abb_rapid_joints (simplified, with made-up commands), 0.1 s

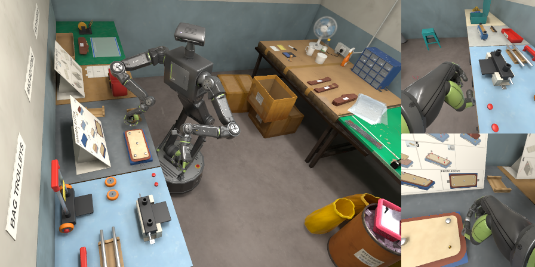R joints 80 24 -123 120 -150 97 0, 419 -117 60, 39 24 -89, 50 -86 -1, 3, tips 18 33 106, 19 58 108, 6 45 63, -10 42 56, -22 41 51. L joints 23 57 -26 115 16 -86 119, 519 391 173, 56 -16 -82, -27 -96 1, 13, tips 18 -27 106, 17 -67 107, 6 -43 74, -10 -40 66, -21 -39 60. Torso joints 472. Base. Camera 1219 944 1332, -61 -38 -70, -64 76 15
T_ROB_R: MoveAbsJ [79.6,24.1,-123.3,120.0,-150.1,97.2,0.3], v10, fine, tool0;
T_ROB_R: g_MoveTo 3.2;
T_ROB_R: Set_thumb [18.3,33.2,106.2];
T_ROB_R: Set_index [19.1,58.2,108.4];
T_ROB_R: Set_middle [6.2,44.7,62.6];
T_ROB_R: Set_ring [-10.4,42.1,56.1];
T_ROB_R: Set_little [-21.9,41.5,51.0];
T_ROB_L: MoveAbsJ [23.0,56.9,-26.3,115.3,16.0,-86.1,119.4], v10, fine, tool0;
T_ROB_L: g_MoveTo 13.5;
T_ROB_L: Set_thumb [17.6,-26.9,106.0];
T_ROB_L: Set_index [17.4,-67.4,107.4];
T_ROB_L: Set_middle [6.4,-43.4,74.4];
T_ROB_L: Set_ring [-9.9,-40.4,66.1];
T_ROB_L: Set_little [-21.4,-38.7,59.7];
Set_torso [471.9];
Set_base [0.0,0.0,0.0];

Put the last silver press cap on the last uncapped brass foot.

T_ROB_R: MoveAbsJ [79.5,19.0,-122.8,121.8,-150.3,99.0,-0.9], v300, fine, tool0;
T_ROB_R: g_MoveTo 0.0;
T_ROB_R: Set_thumb [18.4,39.2,103.2];
T_ROB_R: Set_index [19.8,50.3,103.4];
T_ROB_R: Set_middle [6.2,44.3,62.8];
T_ROB_R: Set_ring [-10.7,42.3,55.9];
T_ROB_R: Set_little [-21.5,41.5,50.8];
T_ROB_L: g_MoveTo 13.6;
T_ROB_L: Set_thumb [17.5,-26.9,106.0];
T_ROB_L: Set_index [17.5,-67.2,107.3];
T_ROB_L: Set_middle [6.4,-43.4,74.6];
T_ROB_L: Set_ring [-9.9,-40.5,66.2];
T_ROB_L: Set_little [-21.2,-38.6,59.7];
Set_base [0.1,0.0,0.0];
